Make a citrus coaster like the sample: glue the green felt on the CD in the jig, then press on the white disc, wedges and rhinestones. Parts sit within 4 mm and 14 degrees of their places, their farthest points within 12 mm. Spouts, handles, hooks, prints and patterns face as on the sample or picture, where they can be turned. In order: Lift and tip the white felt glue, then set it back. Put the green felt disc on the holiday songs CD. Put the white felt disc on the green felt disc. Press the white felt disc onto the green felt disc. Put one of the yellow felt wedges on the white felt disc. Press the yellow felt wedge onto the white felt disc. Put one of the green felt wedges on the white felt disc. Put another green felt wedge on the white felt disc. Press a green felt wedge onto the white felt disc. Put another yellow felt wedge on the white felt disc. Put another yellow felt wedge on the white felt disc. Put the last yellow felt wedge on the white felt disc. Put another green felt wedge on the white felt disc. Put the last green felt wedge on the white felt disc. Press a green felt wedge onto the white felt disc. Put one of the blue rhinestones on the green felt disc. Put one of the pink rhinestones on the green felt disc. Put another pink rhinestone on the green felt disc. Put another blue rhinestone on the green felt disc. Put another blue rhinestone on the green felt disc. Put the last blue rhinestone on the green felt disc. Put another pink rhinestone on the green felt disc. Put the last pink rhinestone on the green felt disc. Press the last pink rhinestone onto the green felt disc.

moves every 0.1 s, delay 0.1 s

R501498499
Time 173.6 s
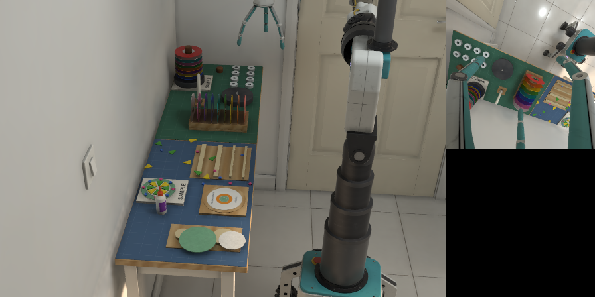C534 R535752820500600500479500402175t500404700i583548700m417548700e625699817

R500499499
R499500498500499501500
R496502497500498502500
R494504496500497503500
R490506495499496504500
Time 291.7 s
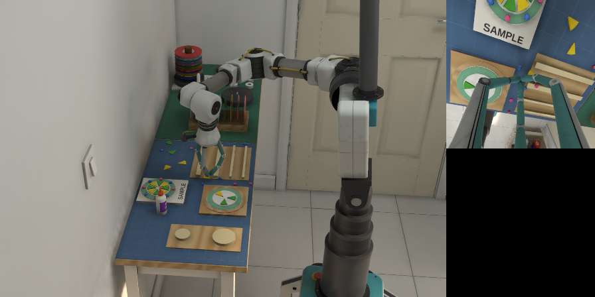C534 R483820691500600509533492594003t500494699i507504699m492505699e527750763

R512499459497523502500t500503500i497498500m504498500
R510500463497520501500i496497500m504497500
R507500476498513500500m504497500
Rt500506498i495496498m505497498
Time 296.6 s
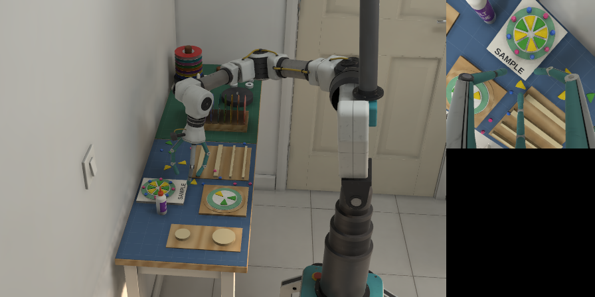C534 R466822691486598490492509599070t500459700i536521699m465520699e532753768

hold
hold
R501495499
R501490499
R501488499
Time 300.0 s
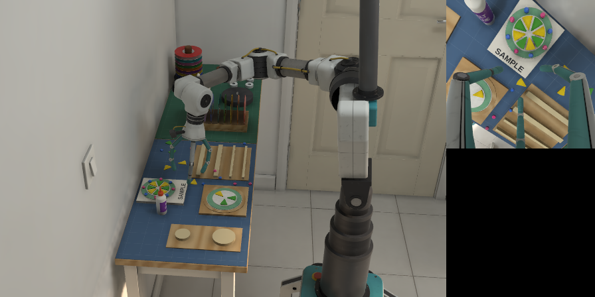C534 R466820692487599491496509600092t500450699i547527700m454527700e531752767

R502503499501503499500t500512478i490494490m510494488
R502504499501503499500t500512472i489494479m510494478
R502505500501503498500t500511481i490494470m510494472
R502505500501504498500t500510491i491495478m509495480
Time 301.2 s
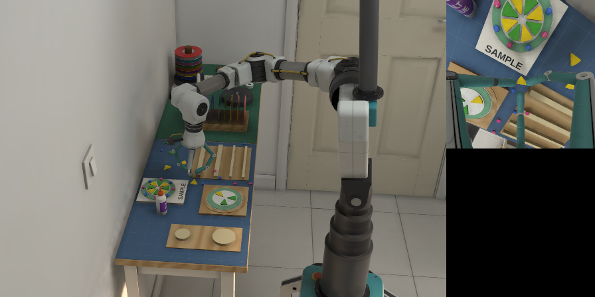C534 R469827693495600496512504599019t500485666i514508666m486508666e529755764

R503508500502506498500t500496503i503502503
R503507499502505498500
R502505500501504498500
R502504500501503498500
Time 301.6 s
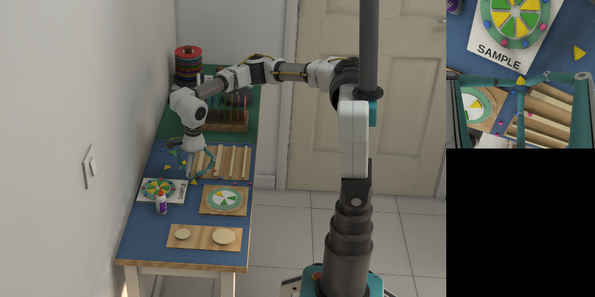C534 R470831694498600499519502598021t500483668i515508667m485509668e529756763

R502503500501503499500
hold
hold
hold
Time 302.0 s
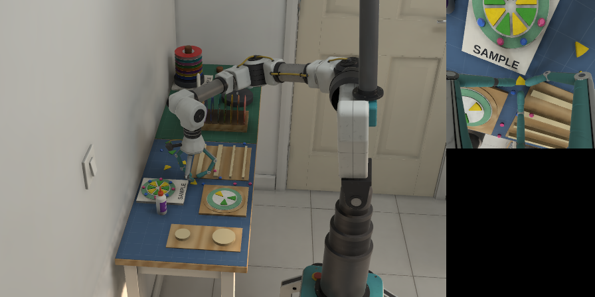C534 R470832694500600500523500597021t500483668i515509667m485509668e528757762

R501506499
R500512499
R500514499
R500511499
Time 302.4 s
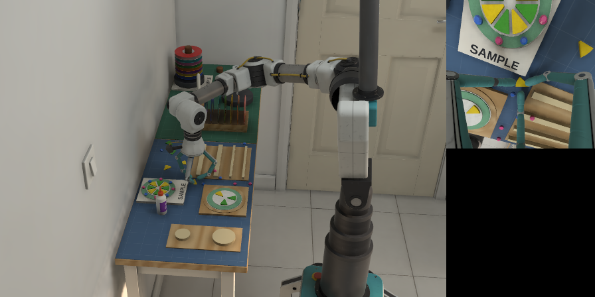C534 R470835694500600500523500597021t500483668i515509667m485509668e528758762

R501506499
hold
hold
Rt500502500i498499500m502498500
Rt500505500i496497500m504497500
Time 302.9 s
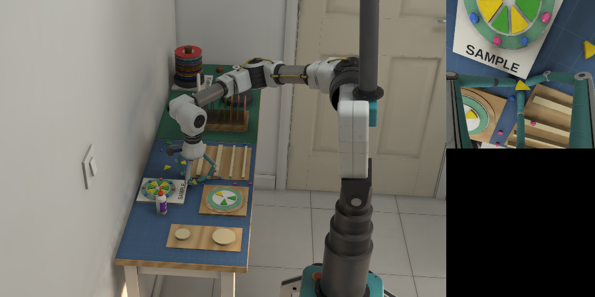C534 R470838694500600500523500597021t500483667i515509667m485509668e529759761

Rm504497500
Rt500500501i499500499m501499499
Rt500502498i495498497m505498497
Rt500503498i494497497m506497497
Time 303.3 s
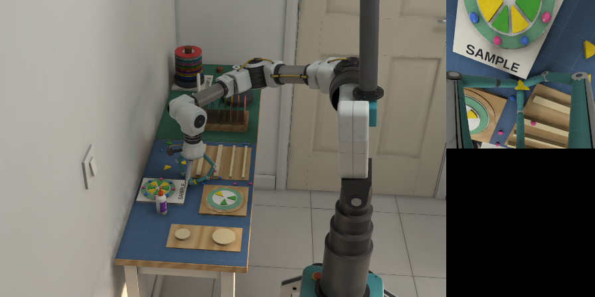C534 R470838694500600500523500597014t500487667i512507667m488506667e529759761

hold
hold
R500492499t500503499i493497497m507497497
R502484498500501499500t500504499
R507475489500506500500t500505498i492496496m508496496
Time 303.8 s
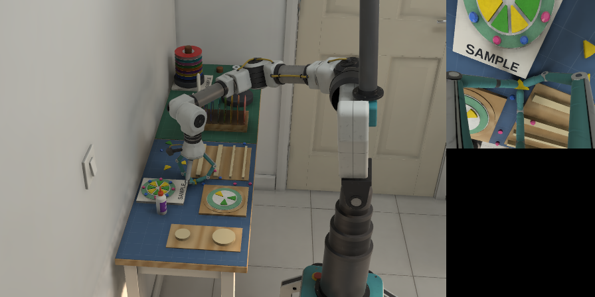C534 R470837694500600500523500597012t500488666i512506667m489506667e529759761

R515472479501514500500t500506497i491496495m509496495
R524480466501522500500i490495495
R530490457500528500500t500507496i490495494m510495494
R533497453500532500500i489494494m511494494
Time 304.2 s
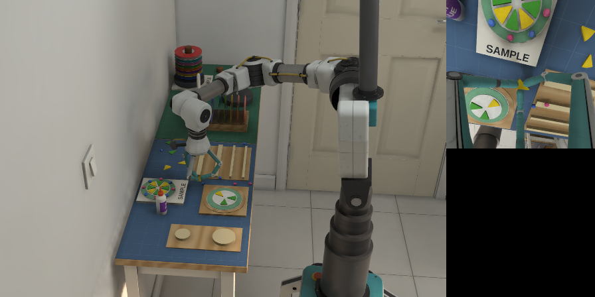C534 R476829686500600500541500591012t500488666i512506667m489506667e527757760

R533499452500532500500t500508495i488494493m512494493
R531500455500530499500t500509495i488493493
R527500461500527499500t500509494i487493492m513493492
R519503473500519500500t500510494i486492492m514493492
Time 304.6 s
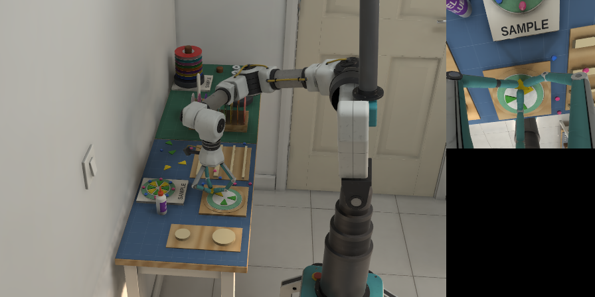C534 R487828669500600500573500568012t500489666i512506667m489506667e522761752

R512506484500511500500i485492491m515492491
R506506493500505500500t500511494i485491491
hold
hold
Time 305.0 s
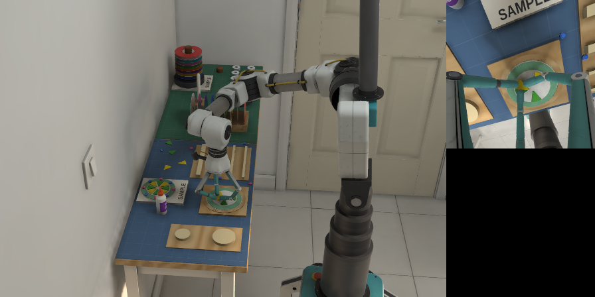C534 R491830663500600500582500557012t500489666i512506667m489506667e521764747

hold
R500501500500498500500
R500503500500496500500
R501506500500496500500
R501506499
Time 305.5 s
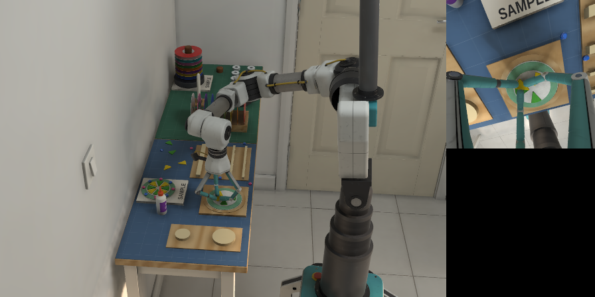C534 R491831664500600500581500559012t500489666i512506667m489506667e521764747

R501504499500499501500
hold
hold
hold
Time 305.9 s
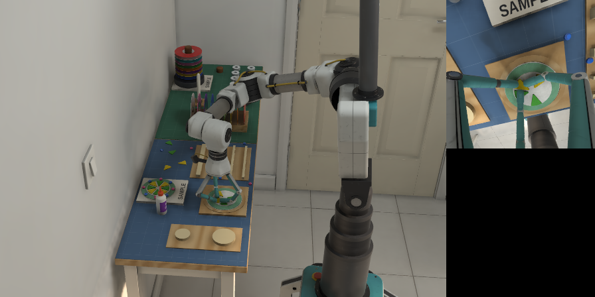C534 R491833664500600500579500561012t500489666i512506667m489506667e521765747

Rt500506497i492495496m508496496
Rt500499500i499500500m501500500
Ri501500500m499500500
Rt500498500i502501500m498501500
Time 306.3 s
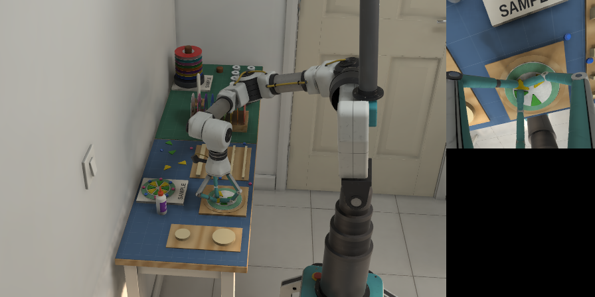C534 R491833664500600500579500561012t500488666i512506668m489506667e521765747

hold
Rt500498501i501501500
R501498500501500499500
R503496501502500497500m500501500
R505495503503500496500t500499501
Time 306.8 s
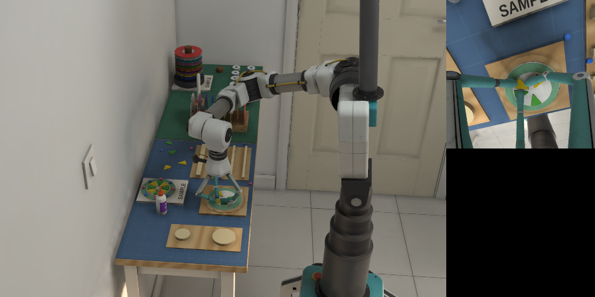C534 R491833664500600500579500561017t500486667i513507668m487507667e521765747

R507496504504500494500
R507500504504500494500
R505504502
R503505500
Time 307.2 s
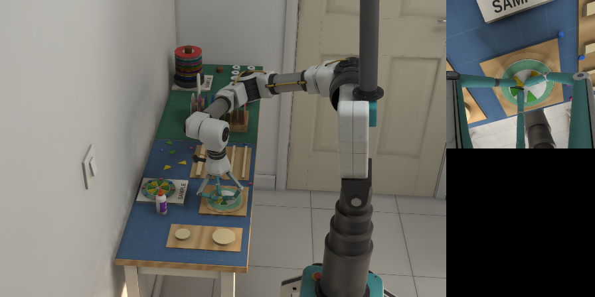C534 R494832666506600504579492561017t500485668i513507668m487508667e520764746

R502503499501499500500
R501499499t500499501
R501495500
R501493500
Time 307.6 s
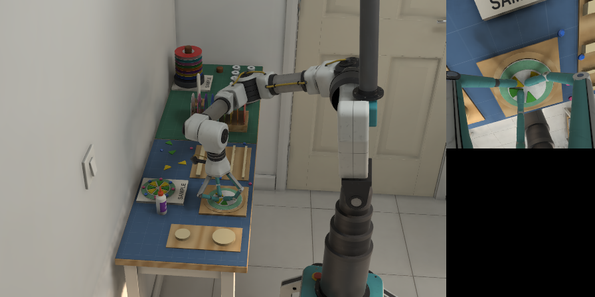C534 R494833666507600506579491561017t500486666i513507668m487508667e520764745

R501494499
R501496499
hold
hold
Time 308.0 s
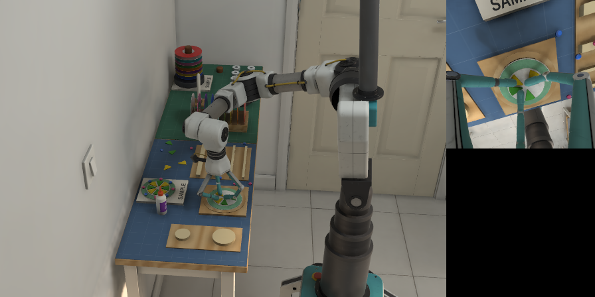C534 R494831666508600506578490561018t500485668i513507668m487508667e520763745

hold
R498493502t500498500i502501500m498501500
R494488508500498500500
R485489524499493501500
R477495539498489501500
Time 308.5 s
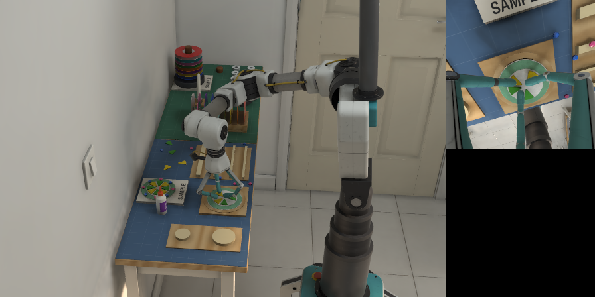C534 R493829667508600506578490562021t500483668i515508668m485508668e520762746

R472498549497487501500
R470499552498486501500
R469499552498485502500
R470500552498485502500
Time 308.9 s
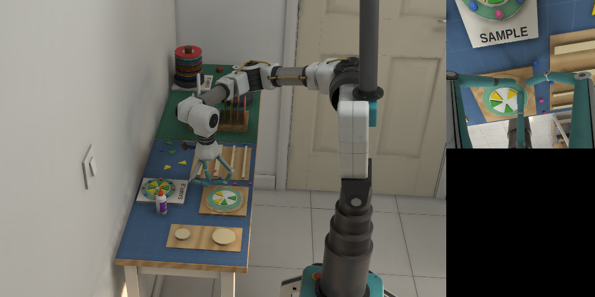C534 R484828683506600504568493573022t500483668i515508668m485509668e525759757

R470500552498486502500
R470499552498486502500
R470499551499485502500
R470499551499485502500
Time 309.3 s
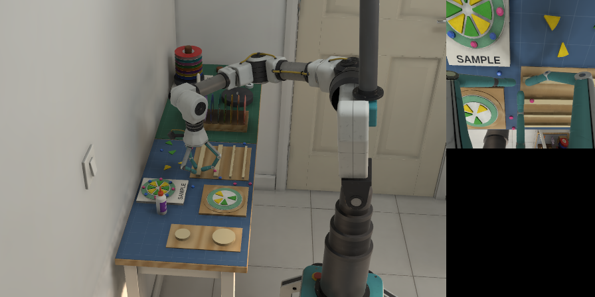C534 R472829703503600502553497585022t500483668i515508668m485509668e532755766

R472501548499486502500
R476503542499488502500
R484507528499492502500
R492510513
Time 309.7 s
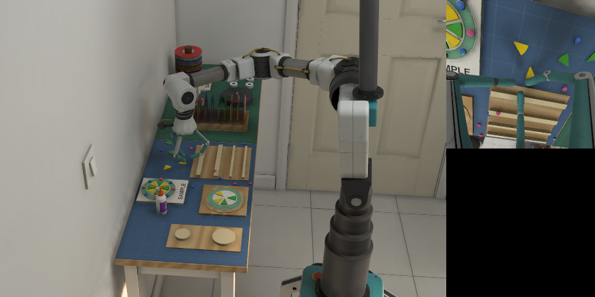C534 R462829721501600500538499593022t500483668i515508668m485509668e535753771

R498508503
hold
hold
hold
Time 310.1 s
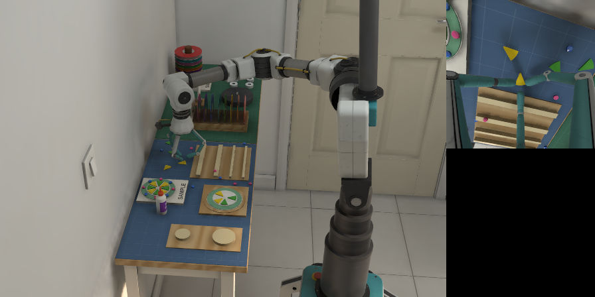C534 R460832725500600499534501594022t500483668i515508668m485509668e536754771

R501506498501500500500
R502512498
R502514498
R501511499
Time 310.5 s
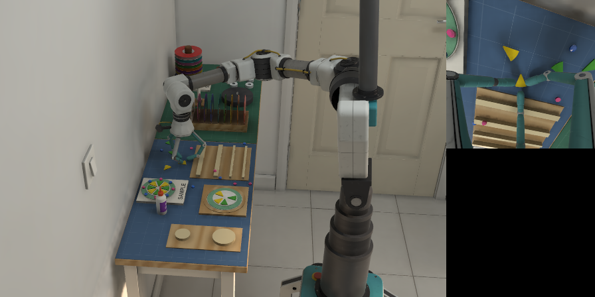C534 R460835725500600500534500594022t500483668i515508668m485509668e536755771

R501506499
hold
hold
hold
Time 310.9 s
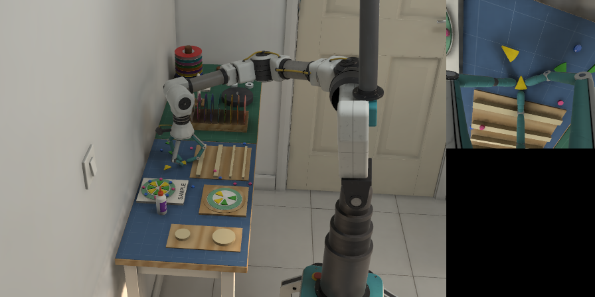C534 R460837724500600500534500594021t500483668i515508668m486509667e536757770

hold
R501501499
Rm498500502
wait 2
Rt500505500i495498500m503497501
Rm504497500
Rt500505500i495498500
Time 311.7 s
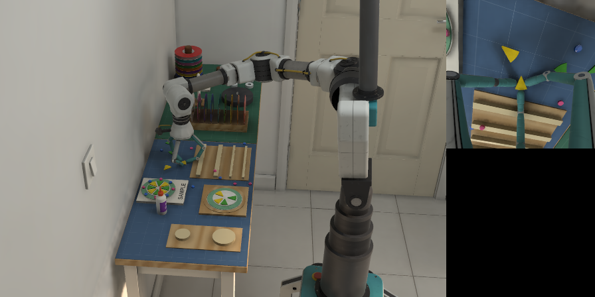C534 R460838724501600500534500594016t500486667i513507668m487507668e536757770

Rt500503498i496497497m505497497
hold
Rt500504498i495497497m505497497
Rm505498498
R501500500m506498498
Rt500504498i494497497m506497497
Rt500505498i493496496m507496497
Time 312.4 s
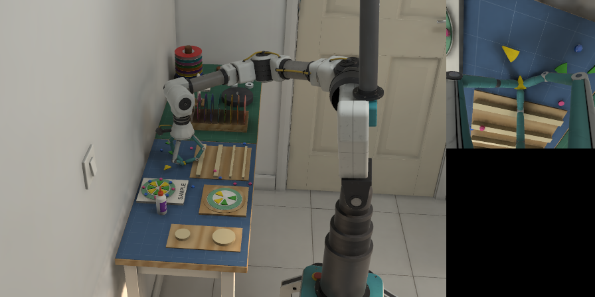C534 R460838724500600500534500594012t500488666i512507667m489506667e536757770

R501496500i492496496m508496496
R501487500t500506497i491495495
R505478494500503500500t500507497m509495495
R512472483500508501500t500508496i490494494m510495494
R520476471501513500500i489494494m511494494
